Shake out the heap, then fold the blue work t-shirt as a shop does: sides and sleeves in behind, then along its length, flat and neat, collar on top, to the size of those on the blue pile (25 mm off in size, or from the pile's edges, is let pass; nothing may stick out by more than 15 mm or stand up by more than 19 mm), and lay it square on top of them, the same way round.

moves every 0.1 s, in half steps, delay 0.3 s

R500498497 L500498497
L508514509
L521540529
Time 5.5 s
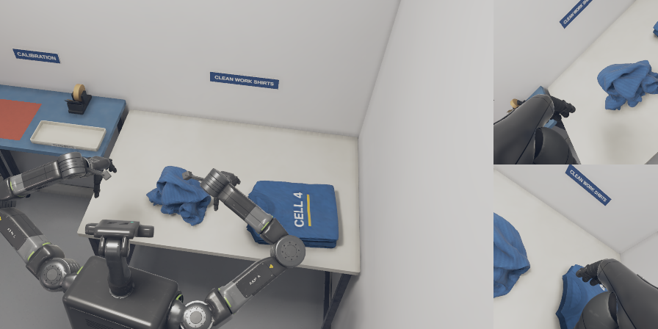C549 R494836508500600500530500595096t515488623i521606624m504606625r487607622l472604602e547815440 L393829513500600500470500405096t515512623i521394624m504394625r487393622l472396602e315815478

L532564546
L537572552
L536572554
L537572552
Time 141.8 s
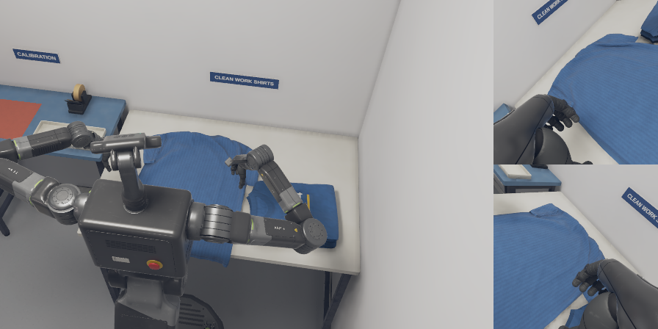C549 R508848539487598487469509595060t515509624i521584625m504584625r487584621l472587609e565828462 L392848554510598484445492417059t515491624i521416625m504416626r488415622l472413609e309790498

R508430571513502503500 L508430571512498493500
R510426569513504503500 L508426571512498493500
R510428569513504503500 L508428571512498493500
R508440558511502504500 L507440559509498495500
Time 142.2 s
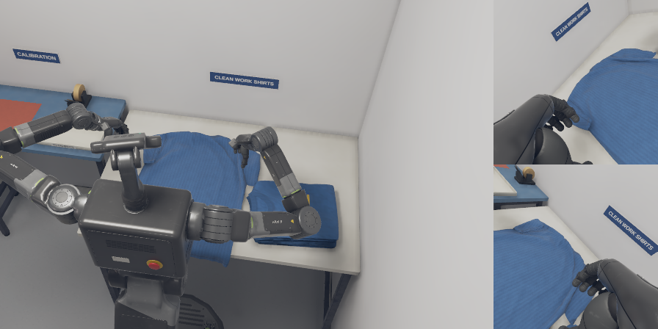C549 R509836552484599494469501595060t515509624i521584625m504584625r487584621l472587609e561828475 L394836567514599490446499416059t515491624i521416625m504416626r488415622l472413609e312785503

R505464535 L504464533
hold
L500496497
hold
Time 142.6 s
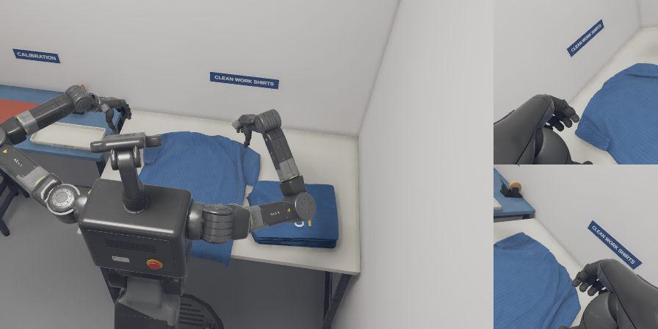C549 R511822566481598502471493596060t515509624i521584625m504584625r487584621l472587609e558824487 L396822582518598497447507415059t515491624i521416625m504416626r488415622l472413609e316782509

hold
hold
hold
R500500497
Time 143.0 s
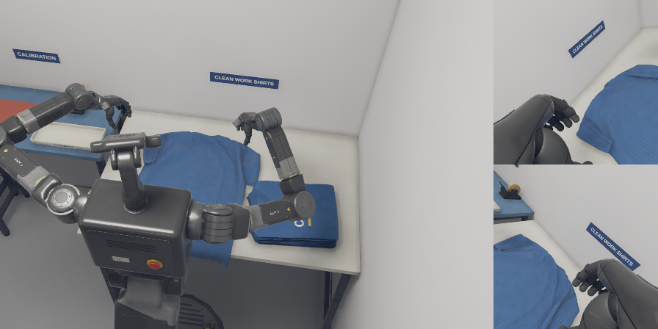C549 R511821567481598502471492596060t515509624i521584625m504584625r487584621l472587609e557823488 L396822582518598497447508415059t515491624i521416625m504416626r488415622l472413609e316782510

hold
hold
hold
hold
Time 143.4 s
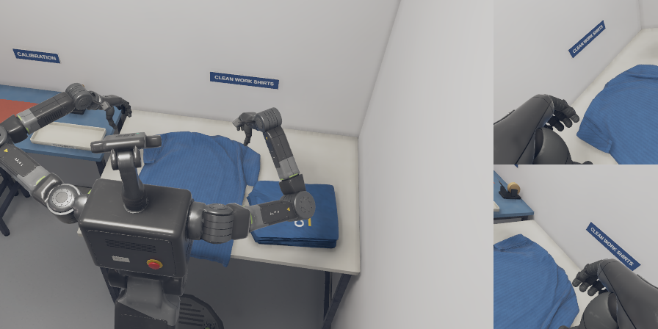C549 R511822567481598502472492596060t515509624i521584625m504584625r487584621l472587609e557823488 L396822582518598497447508415059t515491624i521416625m504416626r488415622l472413609e316782510

L500498497
R497498497
R490498498501500504500
R480498498499498511500
R470498498497498518500e500502500
R458496498496498524500e502498499
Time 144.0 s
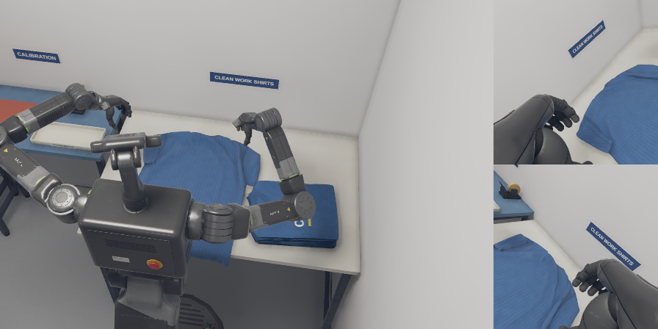C549 R511822567481598502472492596060t515509624i521584625m504584625r487584621l472587609e557823488 L396822582518598497447508415059t515491624i521416625m504416626r488415622l472413609e316782510

R448494496494500531500e503498497
R437490495492500540500e499504498
R430488493488500548500e500504497
R424482492484500554500e499504498
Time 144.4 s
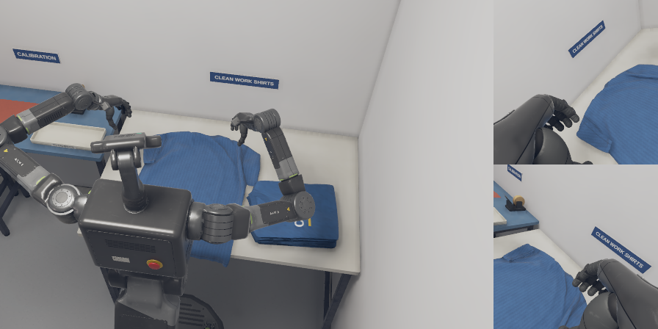C549 R505821567469595500472490595060t515509624i521584625m504584625r487584621l472587609e557824488 L396822582518598497448508415059t515491624i521416625m504416626r488415622l472413609e316782510

R423476490479502560500e500502497
R423468490472504567500e497506497
R426462491465508575500e499506496
R429454495457510581500e497508497
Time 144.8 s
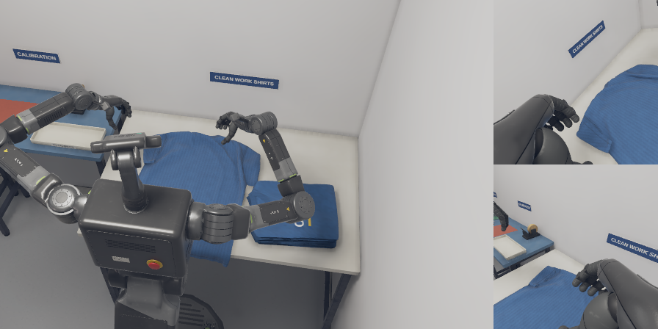C549 R490819566441581493475490596060t515509624i521584625m504584625r487584621l472587609e557824488 L396822582518598497447508415059t515491624i521416625m504416626r488415622l472413609e316782510

R442448501450512584500e500504497
R458444511442514588500e497508497
R473446524433518593500e499506496
R492454540426522593500e499508496
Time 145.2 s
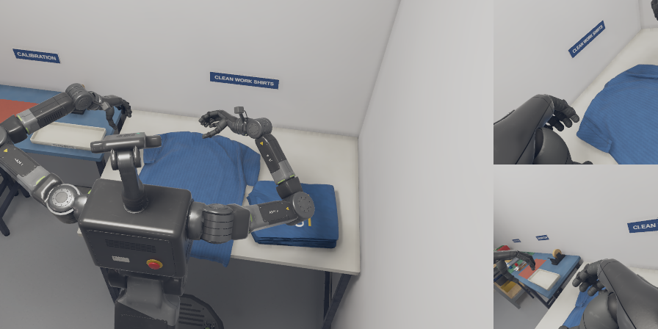C549 R474810565410540482482503598060t515509624i521584625m504584625r487584621l472587609e557825487 L396822582518598497447508415059t515491624i521416625m504416626r488415622l472413609e316782510

R514460556423524593500e500502497
R535464572425528594500e500500500
R555464581429534591500e504488505
R573460590439540583500e504478512
